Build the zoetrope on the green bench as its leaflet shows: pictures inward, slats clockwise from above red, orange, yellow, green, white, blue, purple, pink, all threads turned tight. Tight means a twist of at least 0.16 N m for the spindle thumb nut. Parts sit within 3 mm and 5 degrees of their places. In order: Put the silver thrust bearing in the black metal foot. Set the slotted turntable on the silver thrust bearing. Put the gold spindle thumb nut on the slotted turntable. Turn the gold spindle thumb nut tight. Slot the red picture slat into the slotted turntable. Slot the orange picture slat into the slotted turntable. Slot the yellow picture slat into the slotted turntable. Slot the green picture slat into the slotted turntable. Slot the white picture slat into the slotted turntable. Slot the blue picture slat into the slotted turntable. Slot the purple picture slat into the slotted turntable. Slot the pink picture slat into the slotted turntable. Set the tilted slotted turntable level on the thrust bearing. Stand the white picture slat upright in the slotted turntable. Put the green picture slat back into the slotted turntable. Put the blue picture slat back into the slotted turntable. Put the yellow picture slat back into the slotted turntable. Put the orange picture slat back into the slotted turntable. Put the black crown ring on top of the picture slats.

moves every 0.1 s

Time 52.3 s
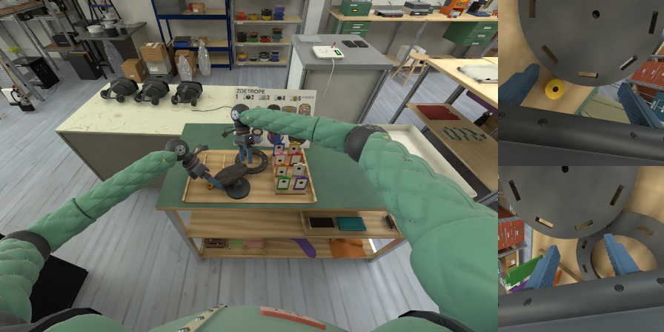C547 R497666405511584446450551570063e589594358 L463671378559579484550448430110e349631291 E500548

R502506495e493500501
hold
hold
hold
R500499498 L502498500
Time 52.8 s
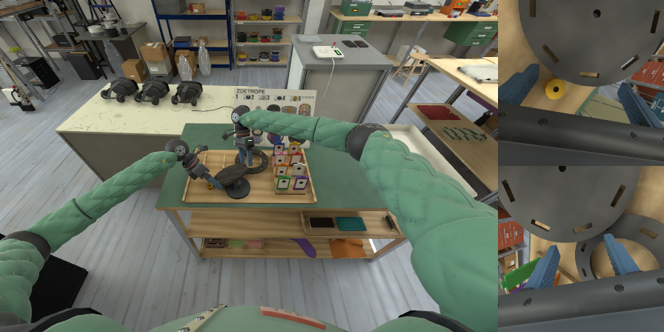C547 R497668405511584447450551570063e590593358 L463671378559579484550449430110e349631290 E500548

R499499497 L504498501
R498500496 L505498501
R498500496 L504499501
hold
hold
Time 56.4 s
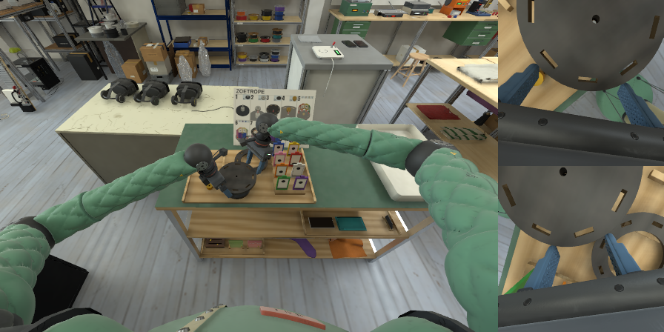C547 R504661393477596483441500580064e627595342 L472662369523596517560500420110e350627299 E500548

R494507494 L505505502
R495508494 L506506502
R495506494 L506505502
R494504494 L506503502
R494503494 L506502503
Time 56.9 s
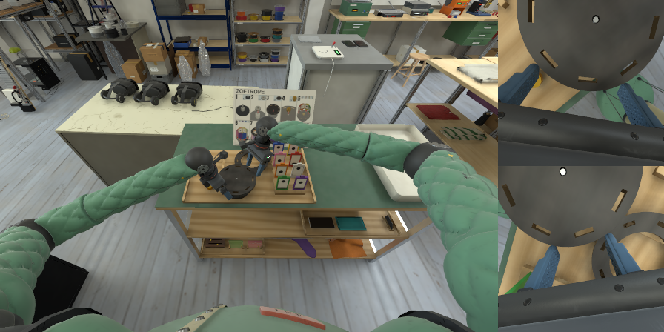C547 R504665393477596483440500580064e627597341 L472665369523596517560500420110e350628298 E500548

hold
hold
hold
R494500494 L505499502
R494503494 L505502502
R494505494 L506504502
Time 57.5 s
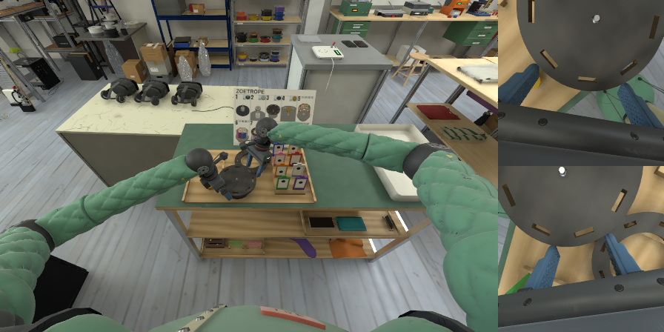C547 R504666393477596483440500580064e627597342 L472667369523596517560500420110e350629298 E500548

R494506494 L506504503
R494504493 L506503502
hold
hold
hold
R501498498 L500496498
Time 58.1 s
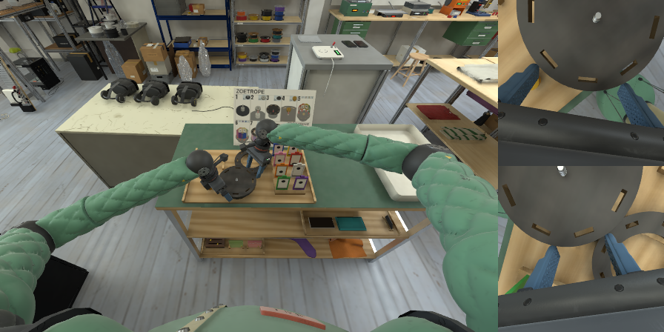C547 R504668393477596483440500580064e626598341 L472668369523596517560500420110e351629297 E500548

R506494502498500502500 L494491494
R511480506 L488478491
R510467507499502501485 L484466491
R498466502500507501500 L474462500501502499500
R483476495500513501500 L465468510501504498500
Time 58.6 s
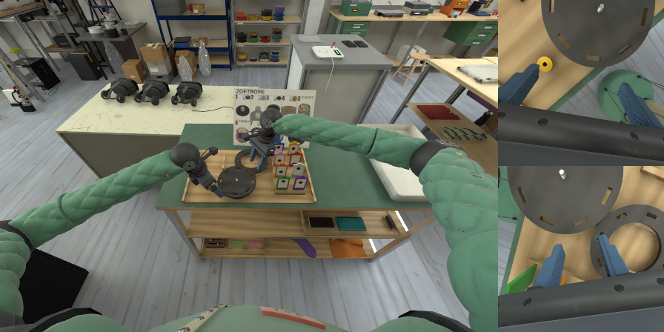C547 R505657395474595483446500584048e629594341 L462655368525595519558500419110e342622294 E500548

R472488489499517501500 L455475519501505498500
R467496487499519501500 L453483523501506497500
R466500486500519502500 L451485526502506497500
R466500486500519502500 L451485526502506497500
R468500485500519502500 L454485524502506497500
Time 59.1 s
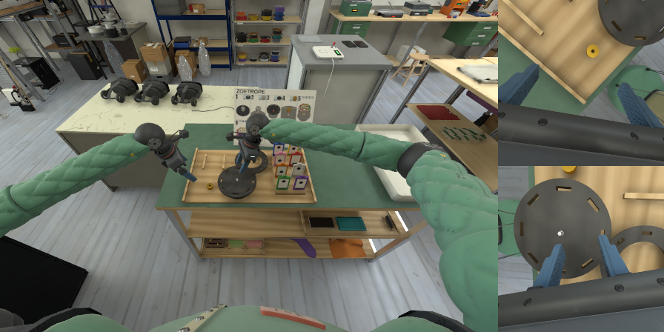C547 R488655389467594492477500597048e624598343 L438647380532593518550499413110e329607285 E500548

R468500485500519501500 L454485524502506497500
R467500485500519501500 L452485525502506498500
R467500487500519502500 L453486524502506498500
R466502486500519502500 L455486524502505497500
R464505486501518501500 L458487522501505497500
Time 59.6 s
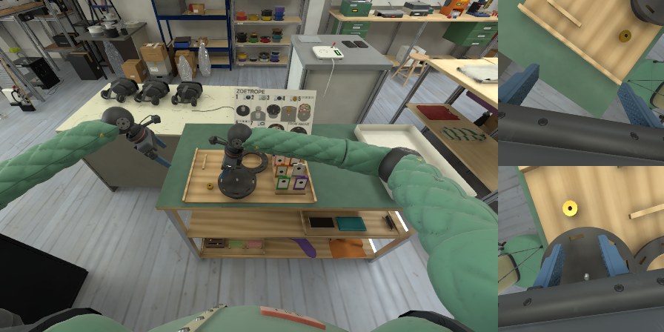C547 R470657382464593504511501599048e613605346 L413640393539591517540500408110e321596279 E500548

R464514488501514501500 L468489516501504498500
R465522491501510501500 L479492511501503499500
R474523493500506501500 L491495505
R484517496 L498497501
R494509499
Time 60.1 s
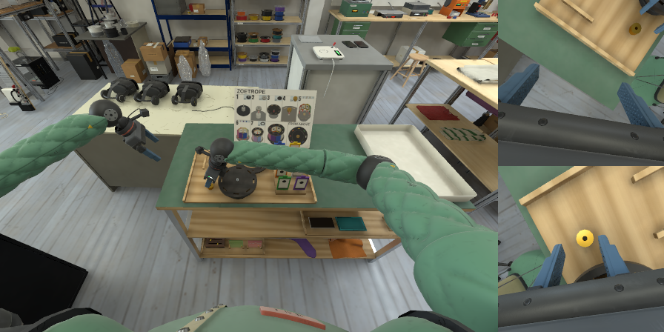C547 R457667379465593508524500597048e601614346 L406638398541590516537500407110e321593278 E500548

hold
hold
hold
hold
hold
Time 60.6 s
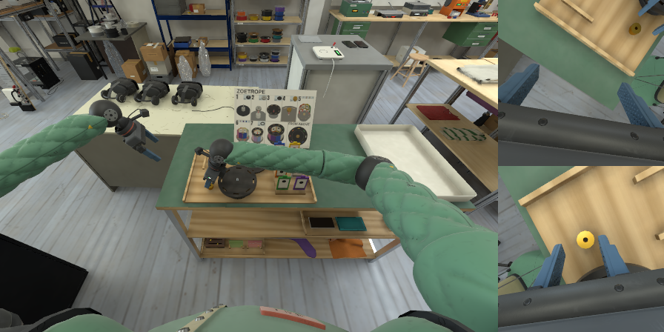C547 R456667379464593509524500597048e600615346 L405638398541590516537500407110e320593278 E500548

hold
R500498499 L501498499
hold
hold
hold
R501502499499500493497
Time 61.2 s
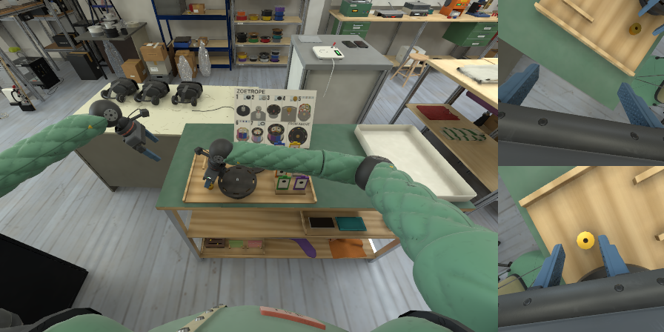C547 R456667379465593509524500597048e599615346 L405638398541590516537500407110e320593278 E500548

R501506500497500487497
R500508501496500483500
R501509501495500481500
R502511501496500482500
R502514501496500484500
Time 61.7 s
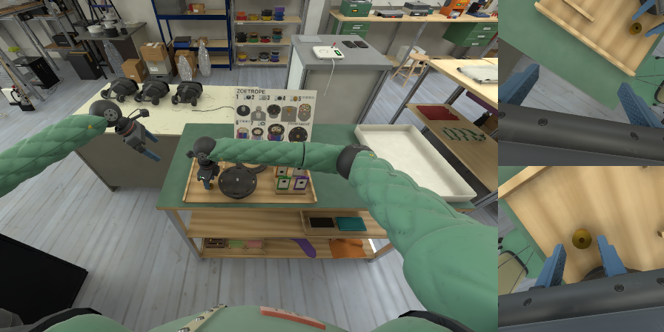C547 R456673380494600502524500597045e585609353 L405638398541590516537500407110e321593278 E500548

R501518500498500490500
R500518500
R501511500500500500500
R501503499
hold
